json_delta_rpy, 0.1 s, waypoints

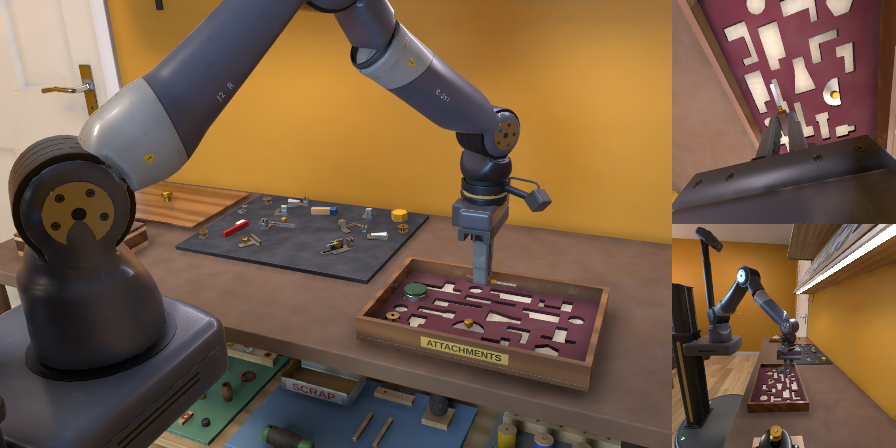R 505 -323 61, 0 0 -100, -100 2 0, 13. Base. Camera -373 -537 515, 82 43 -38, 45 -89 -6

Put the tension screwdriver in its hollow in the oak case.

{"arm": {"position": {"x": 0.0, "y": 0.2, "z": 0.0}, "rotation": {"roll": -0.1, "pitch": -0.3, "yaw": 0.5}, "grip": 0.07}, "base": {"forward": 0.2, "left": -0.3, "turn_left": 0.0}}
